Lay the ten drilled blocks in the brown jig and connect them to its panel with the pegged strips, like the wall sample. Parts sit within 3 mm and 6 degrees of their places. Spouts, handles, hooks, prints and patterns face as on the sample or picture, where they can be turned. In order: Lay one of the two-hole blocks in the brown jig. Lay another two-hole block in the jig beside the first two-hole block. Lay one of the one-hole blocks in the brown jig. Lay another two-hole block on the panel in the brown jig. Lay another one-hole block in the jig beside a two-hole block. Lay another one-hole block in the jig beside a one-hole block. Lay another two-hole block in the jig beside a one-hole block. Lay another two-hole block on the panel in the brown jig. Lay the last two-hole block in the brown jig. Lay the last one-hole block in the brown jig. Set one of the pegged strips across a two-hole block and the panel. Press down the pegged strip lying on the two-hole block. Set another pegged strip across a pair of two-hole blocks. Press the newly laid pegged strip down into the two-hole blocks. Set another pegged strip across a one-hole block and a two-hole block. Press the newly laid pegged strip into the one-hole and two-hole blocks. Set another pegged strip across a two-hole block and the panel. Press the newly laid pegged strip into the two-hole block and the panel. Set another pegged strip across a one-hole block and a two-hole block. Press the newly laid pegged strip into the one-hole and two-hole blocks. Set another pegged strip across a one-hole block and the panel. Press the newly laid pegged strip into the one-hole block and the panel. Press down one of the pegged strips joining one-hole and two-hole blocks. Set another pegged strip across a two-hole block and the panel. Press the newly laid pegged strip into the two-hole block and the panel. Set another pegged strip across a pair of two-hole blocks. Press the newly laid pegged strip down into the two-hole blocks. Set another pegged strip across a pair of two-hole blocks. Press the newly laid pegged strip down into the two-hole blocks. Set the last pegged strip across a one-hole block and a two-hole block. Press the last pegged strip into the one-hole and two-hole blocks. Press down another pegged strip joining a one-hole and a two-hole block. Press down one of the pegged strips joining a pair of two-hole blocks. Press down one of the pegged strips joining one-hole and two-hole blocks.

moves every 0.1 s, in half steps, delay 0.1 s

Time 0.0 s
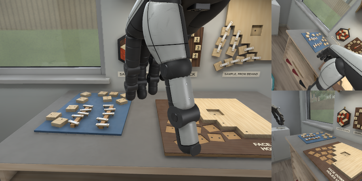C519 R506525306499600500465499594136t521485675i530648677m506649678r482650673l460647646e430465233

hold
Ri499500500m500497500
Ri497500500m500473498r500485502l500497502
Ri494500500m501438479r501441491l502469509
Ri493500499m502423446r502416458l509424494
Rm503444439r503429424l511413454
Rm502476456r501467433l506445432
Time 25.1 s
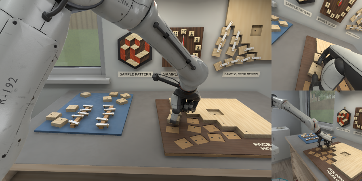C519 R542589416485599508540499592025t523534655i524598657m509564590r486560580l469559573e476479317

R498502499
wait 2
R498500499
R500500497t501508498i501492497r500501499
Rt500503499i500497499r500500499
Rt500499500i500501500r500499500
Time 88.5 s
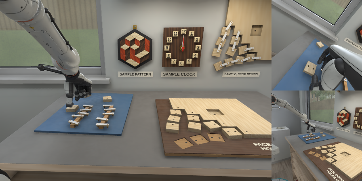C519 R417585449486599500504500600029t524531655i523602657m509562605r486557593l470556585e437475324

R483512505
R494504501503498502500
hold
hold
hold
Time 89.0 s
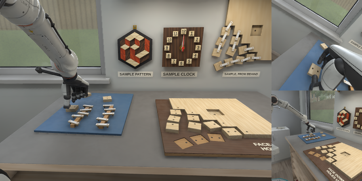C519 R415587450485599501502499600029t524531655i523602657m509562605r486557593l470556585e437475326

R501498498
R502498497
R505498497
hold
R501498498
hold
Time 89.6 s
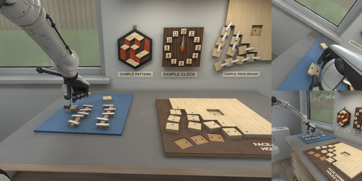C519 R415587450485599501502499600029t524531655i523602657m509562605r486557593l470556585e437475325

hold
R499504504500502500500
R500512510499502502500
R501516508
R500514503
R501508498
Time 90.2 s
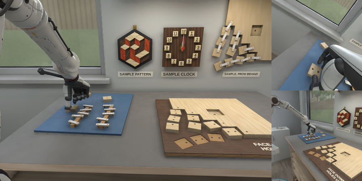C519 R415590452484599500503500600029t524531655i523602657m509562605r486557593l470556585e437477328

R500506497
hold
hold
R501498498
Rt500505500i501495500
hold
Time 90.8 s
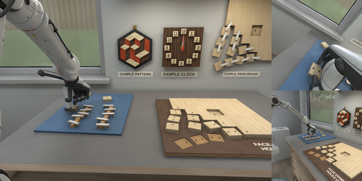C519 R415591452484599501503500600027t524532655i523601657m509562605r486557593l470556585e437477329

hold
Rt500501499i500499499
Rt500504498i500496498m500500498r500500499l500500498
Rt501508497i501493497m500499495r500500496l501500496
Rt501510497i502491497
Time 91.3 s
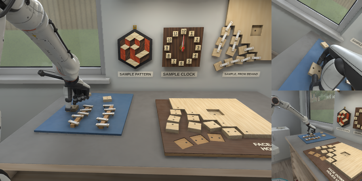C519 R415591452484599501503500600024t524534655i524598656m509562603r486557592l470556583e437477329

Rm500500495r500500496l501501496
Ri501491497m500500495r500500496l501501496
Rr500500496
Rm500500496r500501496l500501497
Rm500500496r499501496l500501497
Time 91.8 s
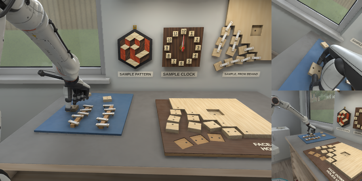C519 R415591452484599501503500600024t524534655i524598657m509561596r487557586l470557577e437477329

hold
R501488498m500501496r499501496l500501497
R502472497
R519456492
R546448480500502500500m500502498r500502499l500501498
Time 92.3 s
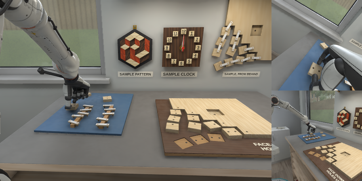C519 R416586451484599501503500600024t524534655i524598657m509562591r486558581l469559574e438476326

R573456468
R592470460500502500500
R599488458r499502499
R599496458498502499500
R600500456
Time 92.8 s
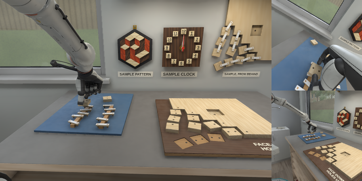C519 R437579443484599502505499600025t524534655i524598657m509564589r486561580l469559572e443471317

R603500456498502499500
R601500455
R600500456498502499500
R600500456498504499500
R601500455
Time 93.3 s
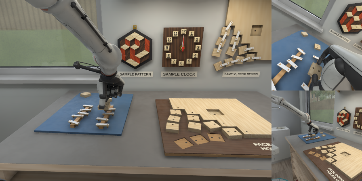C519 R467579431484599502507499600025t524534655i524598657m509564589r485561579l469560572e450469310

R599500455497502500500
R599498458
R599500458498502499500
R600500456
R597500457500502500500
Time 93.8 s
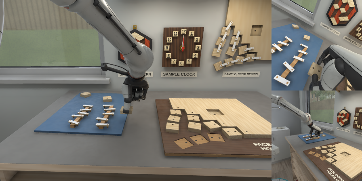C519 R494579419484599502509499600025t524534655i524598657m509564589r485561579l469560572e456470308

R599500458
R599500458498504499500
R600500456
R597498457498502499500
R600500456498502499500
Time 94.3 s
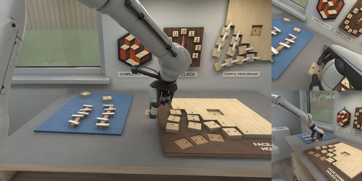C519 R521579408483599503511499599025t524534655i524598657m509564589r485561579l469560572e466472309

R600500456
R597500457500502500500
R596498458
R596498458498504499500
R596500458
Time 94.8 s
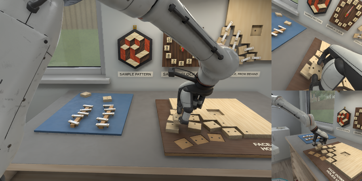C519 R546579398483599503512499599025t524534655i524598657m509564589r485561579l469560572e477477309

R596500458
R595504460501502498500
R585508463501504498500
R566516471
R538522481
